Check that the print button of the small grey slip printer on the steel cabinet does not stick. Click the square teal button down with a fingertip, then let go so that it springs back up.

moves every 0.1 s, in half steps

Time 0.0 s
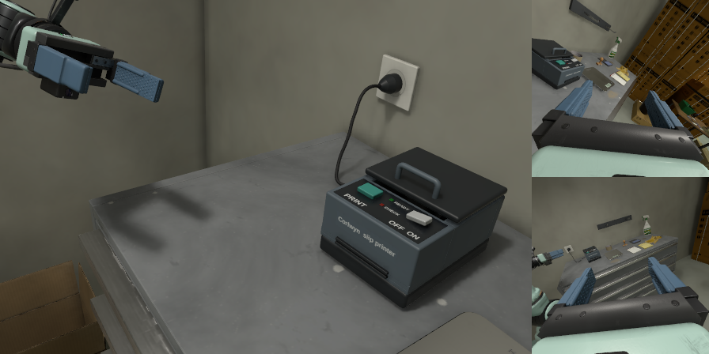C531 R371529247597507521521505402094e273513296 L463547379580507441447463424094e379506360

hold
L512502501505498503500
L533504501512496511500
L561506502522496517500
L589508504529494524500
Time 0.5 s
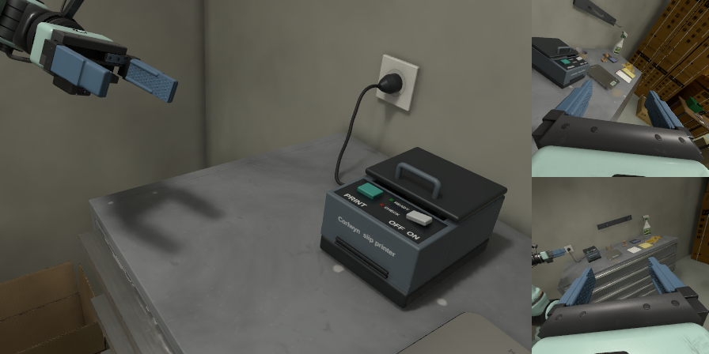C531 R371529247597507521521505402094e273513296 L470547379580517443450466420094e380506359

L605510505533492527500
L611510507534490528500
L613512508536490526500
L613512508536490526500
L613516508537490527500
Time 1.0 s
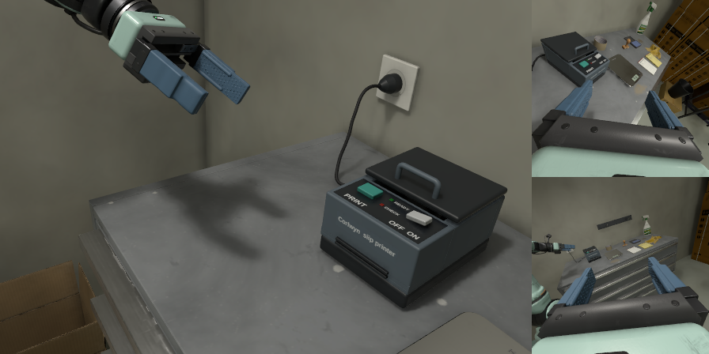C531 R371529247597507521521505402094e273513296 L493550380577546456461478410094e391507358

L612518509537490527500
L610520511537490527500
L610524511536490526489
L609530513536490526500
L608534512534490528489
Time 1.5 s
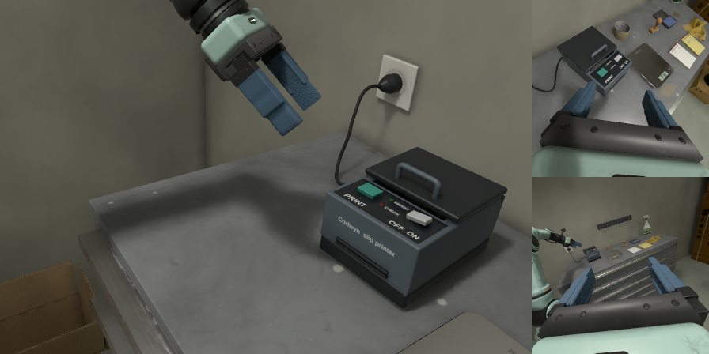C531 R371529247597507521521505402094e273513296 L516555383567570476470496405073e410513359

L605540512534490528500
L601548514536490526490
L591556515536490526500
L578562516537492527489
L560560514532492524500
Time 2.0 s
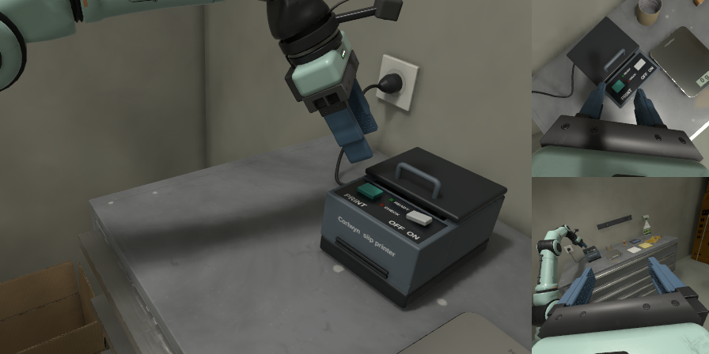C531 R371529247597507521521505402094e273513296 L534565386553585497475513404052e434529361

L543554512527494521500
L526538508518496512500
hold
L505508503
hold
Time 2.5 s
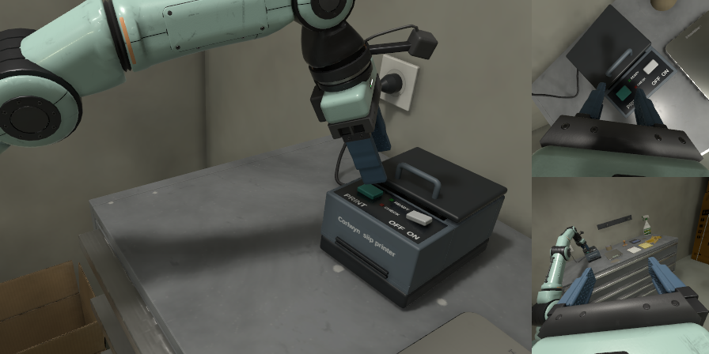C531 R371529247597507521521505402094e273513296 L540572387545589510476523406052e445542362

hold
L500500500500500500460
L501502498500500500460
L504504498500500500463
L506508499
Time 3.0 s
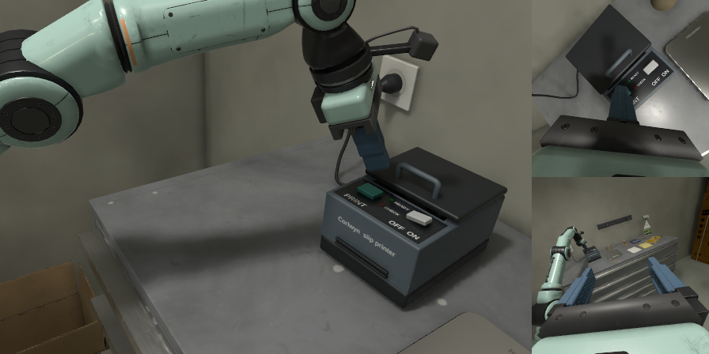C531 R371529247597507521521505402094e273513296 L540573387545589510476523406000e445542362

L507512500
L506514499
L507514497
L507512497
L506512499
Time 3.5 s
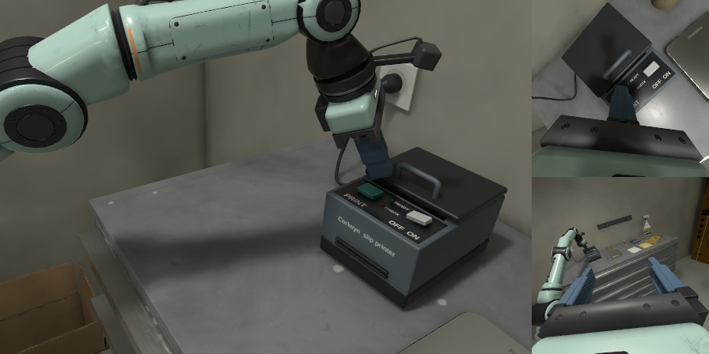C531 R371529247597507521521505402094e273513296 L541575387545589510476523406000e446544362

L504512501
L503514499
L503514499
L501514498
L500514500
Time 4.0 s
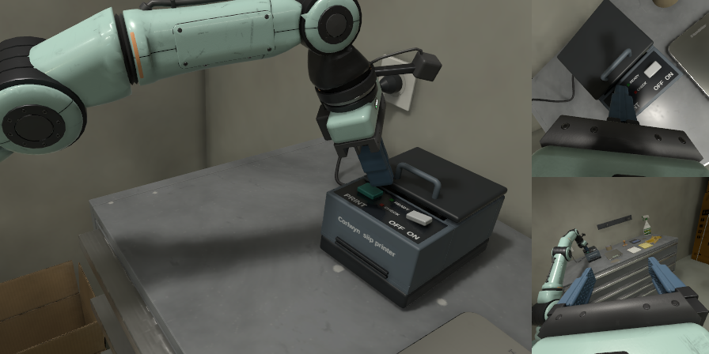C531 R371529247597507521521505402094e273513296 L542579387545589510476523406000e446544361

L500512500
L500514500
L500514500
L500514500
L500514500
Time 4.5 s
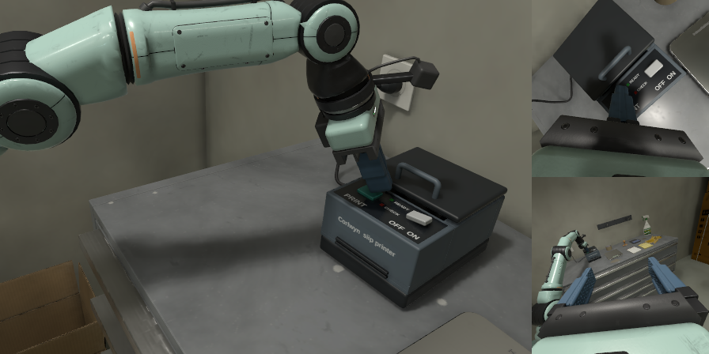C531 R371529247597507521521505402094e273513296 L542581387545589510476523406000e445542360

L500518500
L500500500500500500500
hold
hold
L500502500
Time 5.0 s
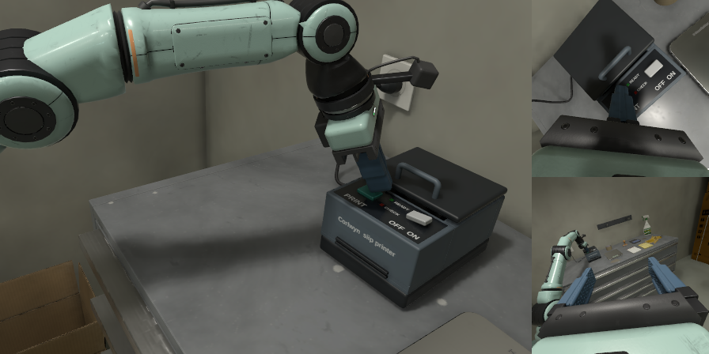C531 R371529247597507521521505402094e273513296 L542580387545589510476523406000e445542360

hold
hold
L498478499499500502500
L496450499499500502540
L482416495499500502540
L465394491500500500540
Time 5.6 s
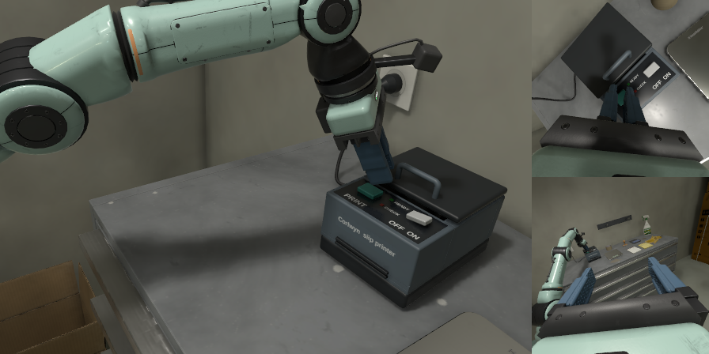C531 R371529247597507521521505402094e273513296 L541574387545589510476523406031e446545362

L444388487500500500540
L431394485500500500540
L432416483500500500525
L443440488
L464468493
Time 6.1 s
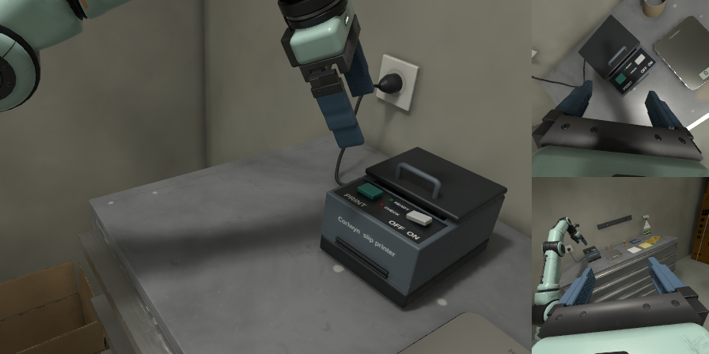C531 R371529247597507521521505402094e273513296 L529554383545589510476523406094e436531359

L482486498
hold
hold
hold
hold
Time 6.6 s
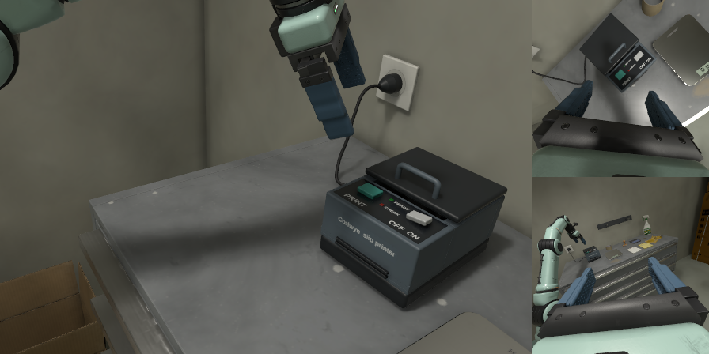C531 R371529247597507521521505402094e273513296 L527552383545589510476523406094e434529358

hold
hold
hold
hold
hold
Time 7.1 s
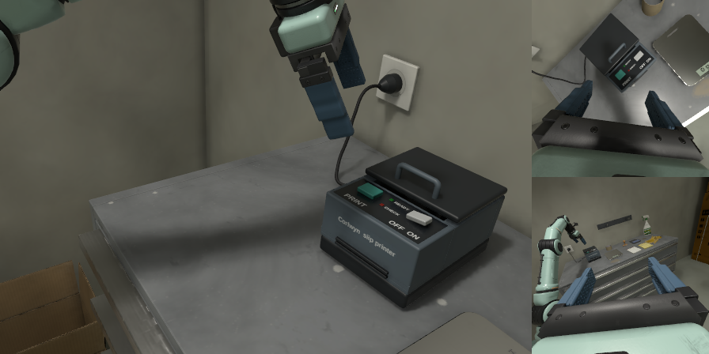C531 R371529247597507521521505402094e273513296 L527552383545589510476523406094e434529358

done
